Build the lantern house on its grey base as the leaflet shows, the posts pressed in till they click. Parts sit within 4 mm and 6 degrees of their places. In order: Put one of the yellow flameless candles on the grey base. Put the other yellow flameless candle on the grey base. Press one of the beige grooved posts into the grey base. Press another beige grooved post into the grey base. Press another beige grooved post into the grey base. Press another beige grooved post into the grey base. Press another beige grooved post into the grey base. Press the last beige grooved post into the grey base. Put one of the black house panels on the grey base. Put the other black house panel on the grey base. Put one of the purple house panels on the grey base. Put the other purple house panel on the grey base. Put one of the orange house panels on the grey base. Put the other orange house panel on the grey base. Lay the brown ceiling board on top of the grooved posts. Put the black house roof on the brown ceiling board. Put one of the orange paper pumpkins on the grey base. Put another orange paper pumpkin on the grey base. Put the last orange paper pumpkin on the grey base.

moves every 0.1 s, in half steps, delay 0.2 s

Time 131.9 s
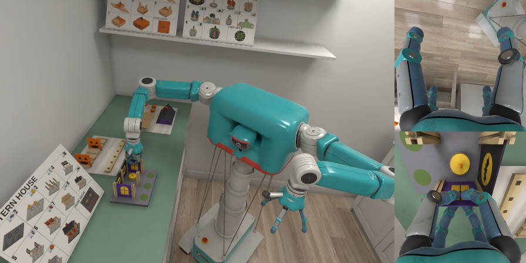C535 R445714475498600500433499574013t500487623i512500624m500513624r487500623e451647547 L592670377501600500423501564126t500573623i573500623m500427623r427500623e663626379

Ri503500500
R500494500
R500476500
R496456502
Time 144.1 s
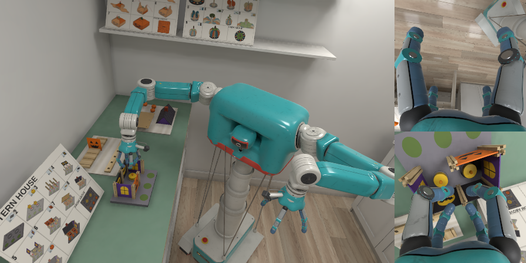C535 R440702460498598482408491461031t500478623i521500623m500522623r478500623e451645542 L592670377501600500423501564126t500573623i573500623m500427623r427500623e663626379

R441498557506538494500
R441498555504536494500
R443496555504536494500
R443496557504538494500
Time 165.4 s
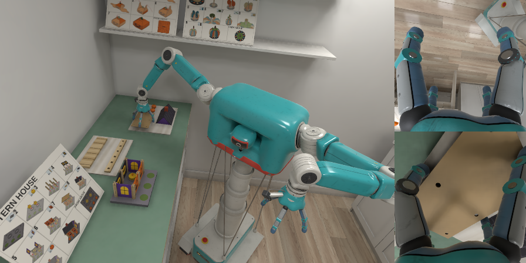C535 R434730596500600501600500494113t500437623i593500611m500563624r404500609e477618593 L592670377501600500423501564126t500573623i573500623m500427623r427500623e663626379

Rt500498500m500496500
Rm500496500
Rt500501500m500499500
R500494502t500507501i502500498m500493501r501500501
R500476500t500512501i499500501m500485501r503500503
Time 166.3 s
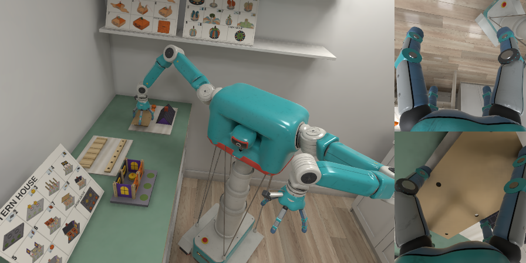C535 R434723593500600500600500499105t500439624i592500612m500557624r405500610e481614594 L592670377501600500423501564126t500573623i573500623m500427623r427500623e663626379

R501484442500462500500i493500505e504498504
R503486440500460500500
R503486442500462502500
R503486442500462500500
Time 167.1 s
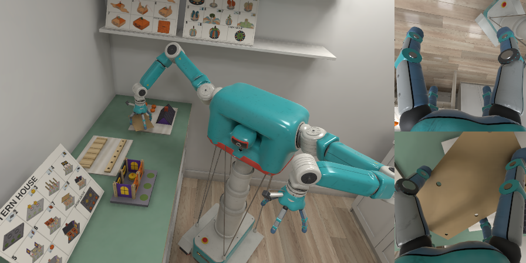C535 R435717568500600500585500552105t500439624i588500615m500557624r405500609e481613594 L592670377501600500423501564126t500573623i573500623m500427623r427500623e663626379

R503486442500462500500
R501486442500462500500
R503486442500462500500
R503486442500462500500
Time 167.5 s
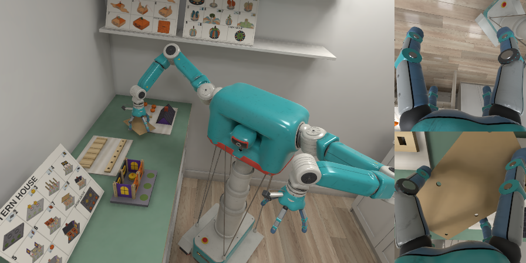C535 R435715556500600500567500574105t500439624i588500615m500557624r405500609e478615592 L592670377501600500423501564126t500573623i573500623m500427623r427500623e663626379

R503488446500464500500
R501492466500476500500
hold
R500496500
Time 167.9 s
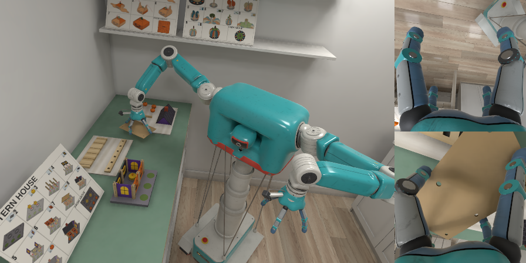C535 R435713545500600500547500588105t500439624i588500615m500557624r405500609e474618590 L592670377501600500423501564126t500573623i573500623m500427623r427500623e663626379

hold
R500496498500498500500
R501492476500484500500
R503490454500470502500
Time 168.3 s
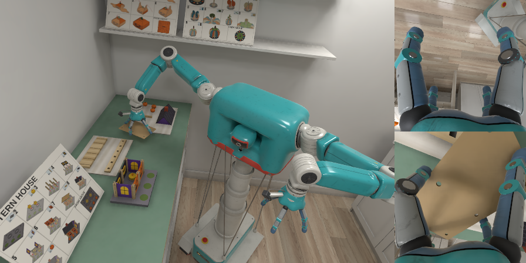C535 R435713544500600500546500589105t500439624i588500615m500557624r405500609e474618589 L592670377501600500423501564126t500573623i573500623m500427623r427500623e663626379

R503488442500462502500
R503486440500462500500
R503486440500462500500
R503486442500462500500
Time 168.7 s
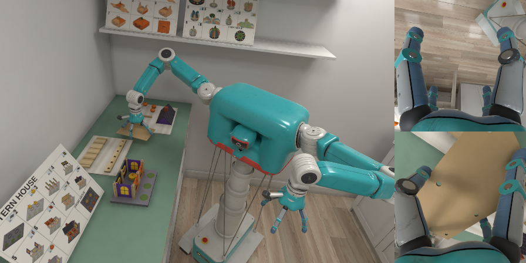C535 R436711533500600500522500598105t500439624i588500615m500557624r405500609e470621586 L592670377501600500423501564126t500573623i573500623m500427623r427500623e663626379

R501486442500462500500
R501486442500462500500
R503486442500462500500
R503486440500460500500
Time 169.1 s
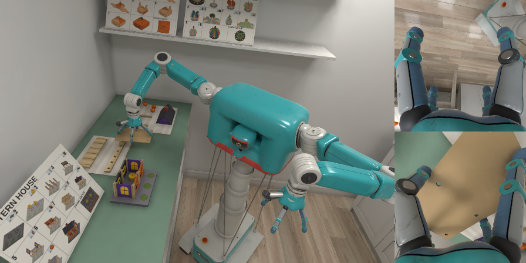C535 R436709520500600500494500600105t500439624i588500615m500557624r405500609e464625580 L592670377501600500423501564126t500573623i573500623m500427623r427500623e663626379

R503488442500462500500
R503488442500462500500e477512459
R503486442498462500500
R503484440498462500500
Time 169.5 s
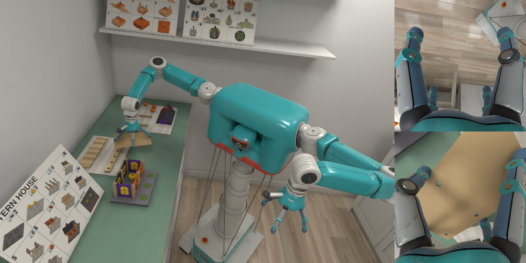C535 R436706508500600500465500594105t500439624i588500615m500557624r405500609e459629572 L592670377501600500423501564126t500573623i573500623m500427623r427500623e663626379

R503486444500462500500
R501486442500462502500
R503488442500462502500
R503486442500462500500
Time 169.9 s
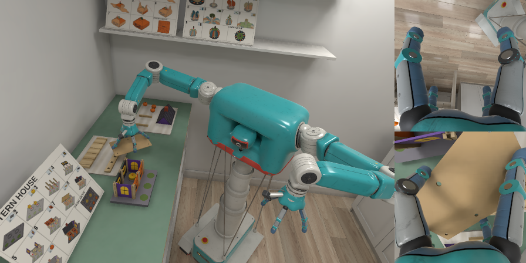C535 R436704495500600500440500580105t500439624i588500615m500557624r405500609e455632562 L592670377501600500423501564126t500573623i573500623m500427623r427500623e663626379

R503486442500462500500
R503486442500462500500
R503486442500460500500
R503486442500462500500
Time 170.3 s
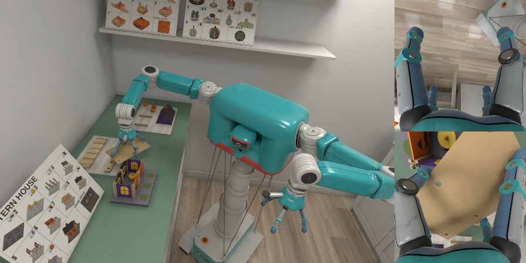C535 R437702482500600500420500560105t500439624i588500615m500557624r405500609e452635551 L592670377501600500423501564126t500573623i573500623m500427623r427500623e663626379

R503486442498462502500
R503486442498462502500
R503486442500460500500
R503488442500462500500
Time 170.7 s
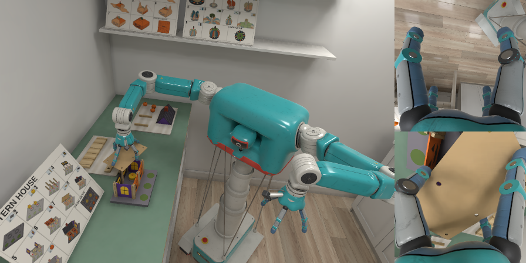C535 R437699469500600500406500534105t500439624i588500615m500557624r405500609e451637540 L592670377501600500423501564126t500573623i573500623m500427623r427500623e663626379

R503496444500464500500
R503508454500468502500
R501524472500480502500
R500532490498494500500
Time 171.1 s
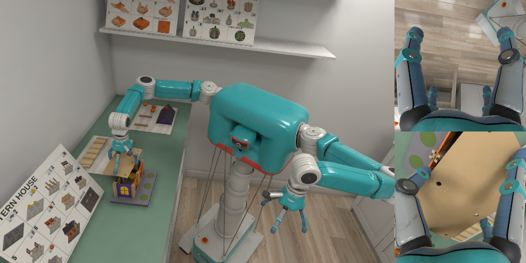C535 R437699457500600500400500508105t500439624i588500615m500557624r405500609e452639528 L592670377501600500423501564126t500573623i573500623m500427623r427500623e663626379

R500524500
hold
R502498502
hold
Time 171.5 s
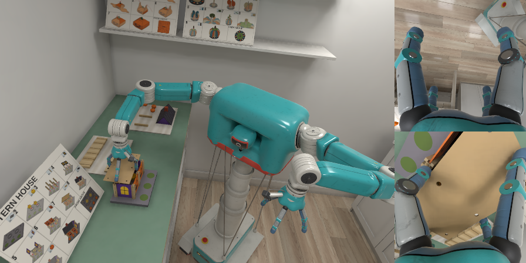C535 R437704456500600500400500505105t500439624i588500615m500557624r405500609e452642526 L592670377501600500423501564126t500573623i573500623m500427623r427500623e663626379

R504496502
R518498502498500498500
R532502503496500496500
R532510503496498496500
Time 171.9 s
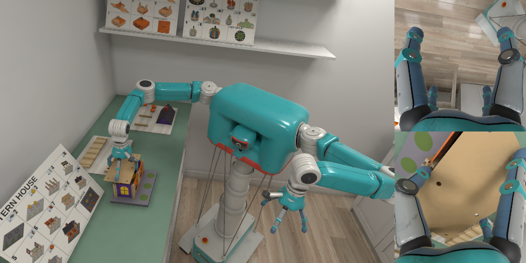C535 R439704456500600499400501505105t500439624i588500615m500557624r405500609e452642527 L592670377501600500423501564126t500573623i573500623m500427623r427500623e663626379

R524516501496500496500
R512516502
R504512502
R502510500
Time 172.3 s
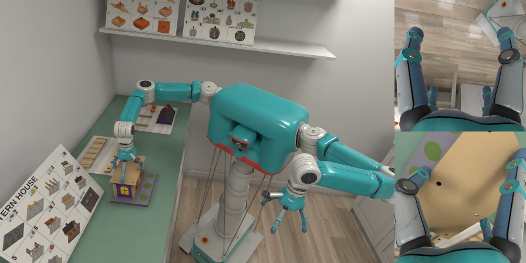C535 R444708456503600497400503505105t500439624i589500615m500557624r405500609e451644529 L592670377501600500423501564126t500573623i573500623m500427623r427500623e663626379

R502510500
R500506502
hold
hold
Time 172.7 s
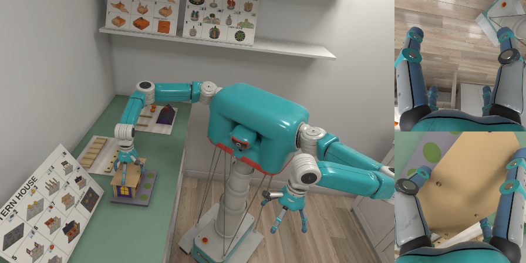C535 R444710456503600497400503505105t500439624i588500615m500557624r405500609e452645529 L592670377501600500423501564126t500573623i573500623m500427623r427500623e663626379

Rt500510501i499500501m500485501r504500503
Rt500503500m500495500r501500501
Rt500499500i499500500m500501500r500500501
Rt500498500i499500500m500502500
Rt500497500m500503500r501500500
Rt500496500m500504500r503500503
Rt500492500i504500497m500512500
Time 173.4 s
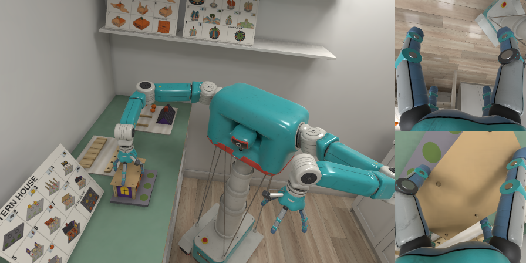C535 R444710456503600496400503505110t500436623i588500615m500560623r404500609e452645529 L592670377501600500423501564126t500573623i573500623m500427623r427500623e663626379

Rt500492500
Rt500495500i508500493r501500501
Ri508500493m500502500r501500500
R502496500i504500496m500501500
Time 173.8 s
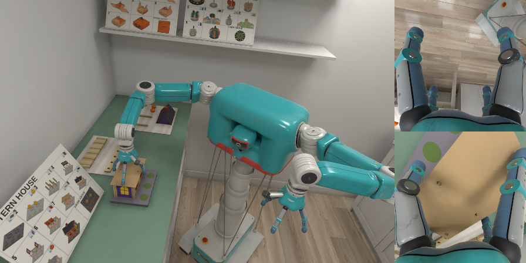C535 R444710456503600497400503505126t500427623i590500614m500571623r405500609e452645529 L592670377501600500423501564126t500573623i573500623m500427623r427500623e663626379

R502484500i504500497
R502472500i503500497r502500501
R500460502i502500498r497500497
R500452502i503500497r498500498
